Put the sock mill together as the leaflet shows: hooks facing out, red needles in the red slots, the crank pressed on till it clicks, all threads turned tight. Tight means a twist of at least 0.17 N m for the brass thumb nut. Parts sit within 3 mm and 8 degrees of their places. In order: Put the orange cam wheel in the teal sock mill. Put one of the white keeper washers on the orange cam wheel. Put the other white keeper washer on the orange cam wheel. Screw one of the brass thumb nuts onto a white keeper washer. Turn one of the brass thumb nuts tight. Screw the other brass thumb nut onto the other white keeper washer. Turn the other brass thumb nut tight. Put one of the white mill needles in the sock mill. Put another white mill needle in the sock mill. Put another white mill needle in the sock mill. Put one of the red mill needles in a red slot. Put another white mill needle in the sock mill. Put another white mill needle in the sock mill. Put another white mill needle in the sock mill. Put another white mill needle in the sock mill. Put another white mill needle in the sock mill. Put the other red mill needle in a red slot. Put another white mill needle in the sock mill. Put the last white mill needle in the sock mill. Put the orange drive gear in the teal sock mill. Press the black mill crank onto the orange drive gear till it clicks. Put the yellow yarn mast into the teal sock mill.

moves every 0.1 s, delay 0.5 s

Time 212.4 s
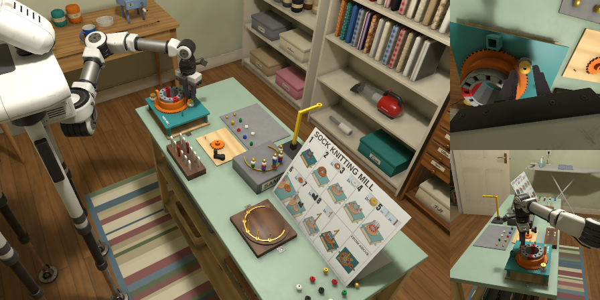C544 R461736584500600499587499451029e371678594

R500510500500481500500
R500515500500491500500
R500515500
R500511500
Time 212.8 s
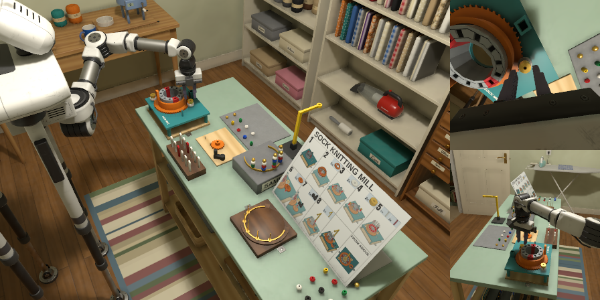C544 R461736584500600499596500527029e371677594

hold
R500501500
hold
hold
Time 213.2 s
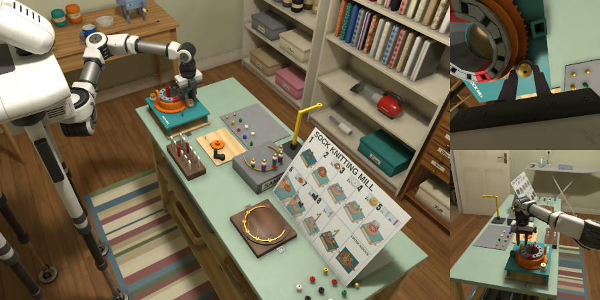C544 R461741584500600499586501551029e371679595

R500500500500500500486
hold
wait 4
R500500500500507500500
R500501500500519500500
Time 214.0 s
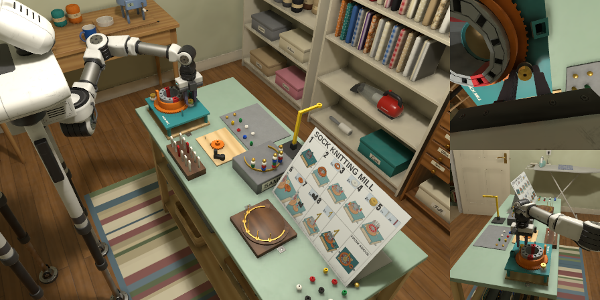C544 R461743584500600499586501550029e371680595

R500501500500534500500
R500501500500547500500e500515504
R500501500500554500500
R500501499500557500500
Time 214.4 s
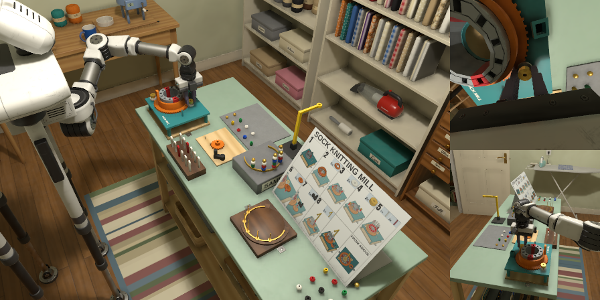C544 R461743584500600499587501549023e371680595

R500501499500558500490
R500501499500557500500
R500501499500557500500
R500501499500557500500
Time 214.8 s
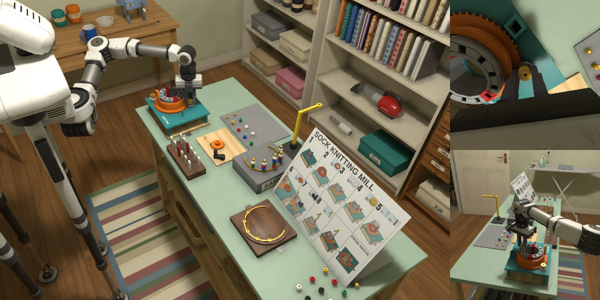C544 R461743584500600499600500496023e372684596

R500502499500557500500
R500502499500557500500
R500502499500558501500e502513502
R500502499500558501500
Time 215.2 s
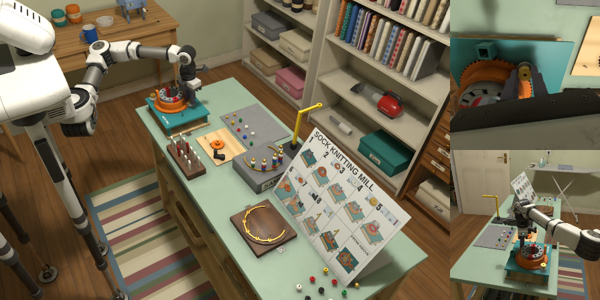C544 R461743584500600499563499422023e372689597

R500502499500557500500
R500502499499557500500
R500502499499557500500
R500502499499557500500
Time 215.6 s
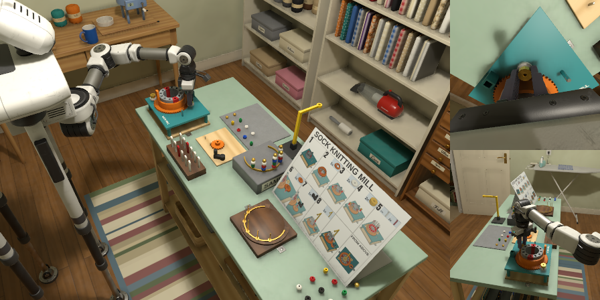C544 R461743584500600499483499401023e372693598

R500502499500557500500e500494499
R500502499500558500500
R500502499499558501500
R500502499500557501500
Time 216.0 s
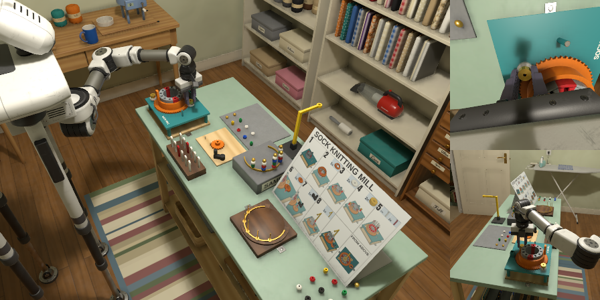C544 R461743584500600499415500447023e373697599

R500502499500551500500
R500502499500541500500
R500502499500527500500
R500502499500513500500
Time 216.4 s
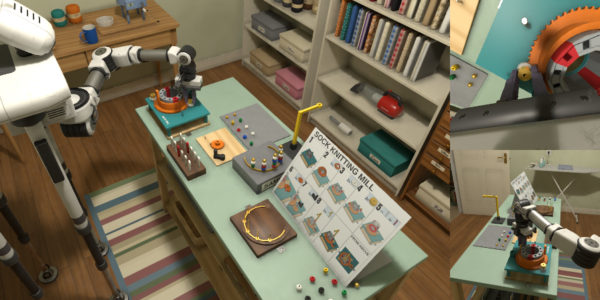C544 R461743584501600499404501529023e373697599

hold
hold
R500502499500499500510
R500502499500499500506
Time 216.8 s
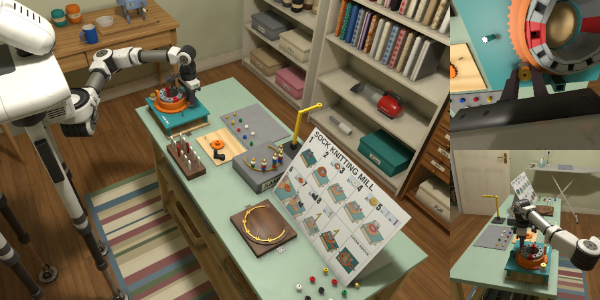C544 R461743584500600499444501583023e373699599

hold
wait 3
R500498500500500500500
R500489501e498486499
R500481500500498500500e498473497
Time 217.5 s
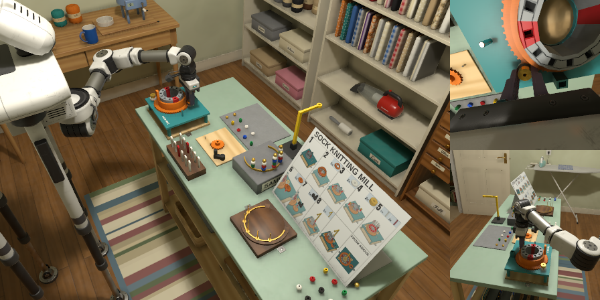C544 R461743584500600499450501586023e373700599

R500483500500491500500e498477497
R500491500500482500500e499488498
R500497500500467500500e499491498
R500499500500454500500
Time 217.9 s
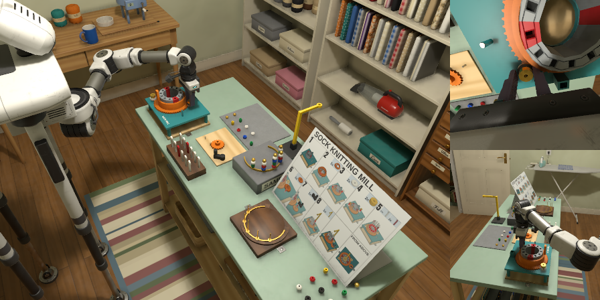C544 R461743584500600499450501587029e373700599

R500499501500446500500
R500500500500443500500
R500500500500443500500
R500500500500443500500
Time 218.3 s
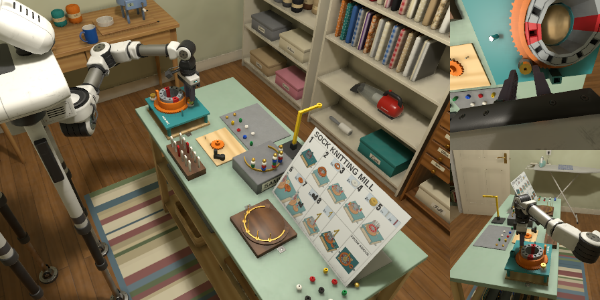C544 R461737584500600499439501579029e373691598

R500499500500442499500e499495499
R500500500500442500500
R500500500500443500500
R500500500500443500500
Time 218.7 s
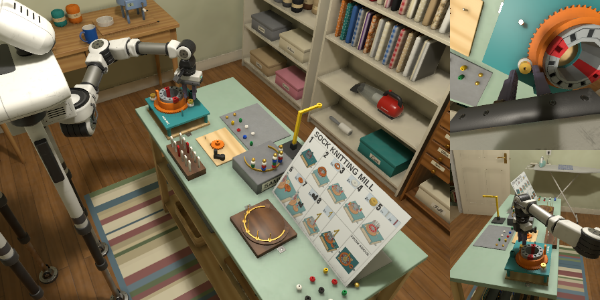C544 R461736584500600499401500515029e372686597

R500500500500442499500
R500500501500442500500e498491497
R500499500500443500500e500503501
R500500500500443500500e500503501
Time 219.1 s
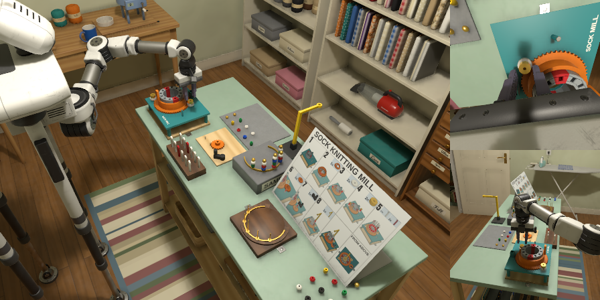C544 R461736584500600499424499435029e372683596

R500500500500442500500e500497499
R500500500500442500500e500500500
R500500500500442500500e500500500
R500500500500443500500e500501500
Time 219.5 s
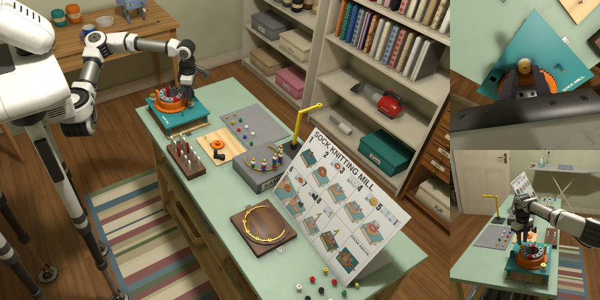C544 R461736584500600499499499400029e371677594

R500499500500444500500e500500500
R500500500500446500500
R500500500500452500500e500500500
R500501500500462500500e501509503
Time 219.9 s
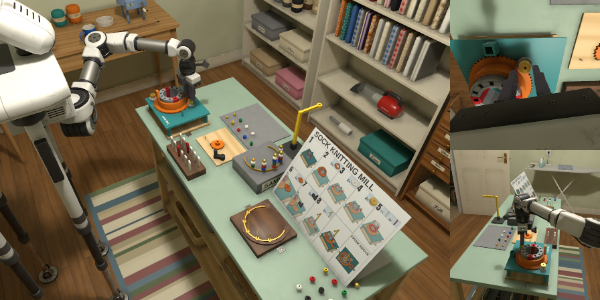C544 R461736584500600499575499433029e371678594

R500508501500475500500
R500513500500486500500
R500515500
R500514500
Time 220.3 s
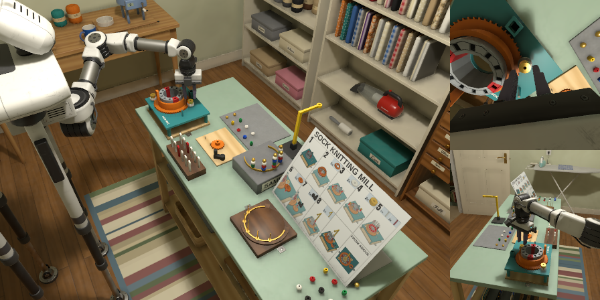C544 R461736584500600499599500510029e371677594

R500508500500500500500
hold
R500500500
hold
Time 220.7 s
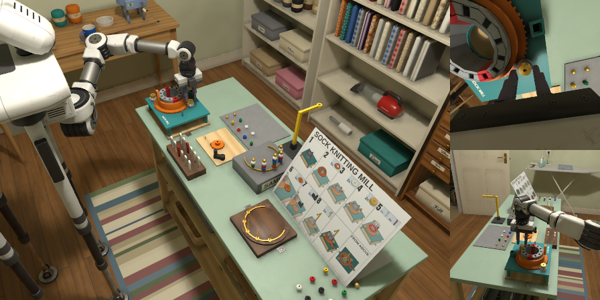C544 R461739584500600499587500549029e371680595

R500500500500500500486
hold
hold
hold
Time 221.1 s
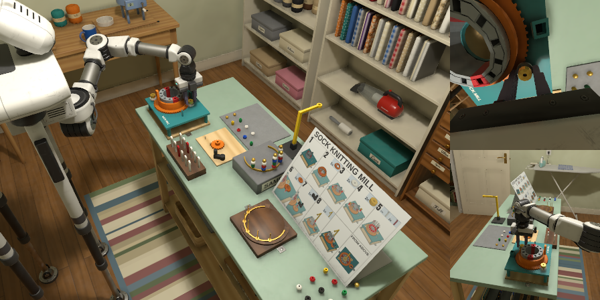C544 R461743584500600499586500550029e371681595

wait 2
R500500500500502500500
R500501500500513500500
R500501500500527500500
R500501500500542500500
R500501499500553500500e501515504
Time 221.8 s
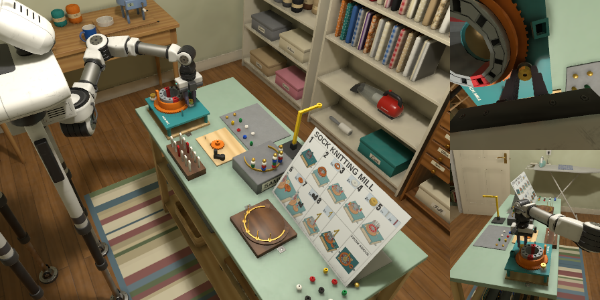C544 R461743584500600499586500550023e371681595

R500501499500558500500
R500501499500559500500
R500501499500560500500
R500502499500559500500
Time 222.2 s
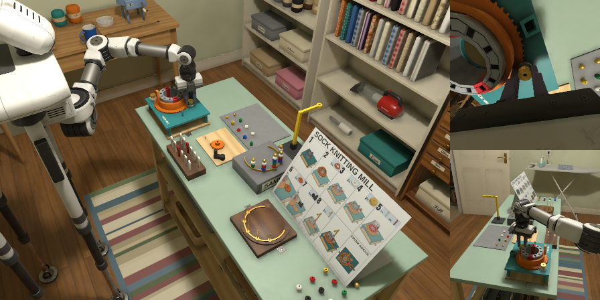C544 R461743584500600499597500525023e371682596

R500502499500559500500
R500502499500559500500
R500502499500559500500e502513502
R500502499500559500500
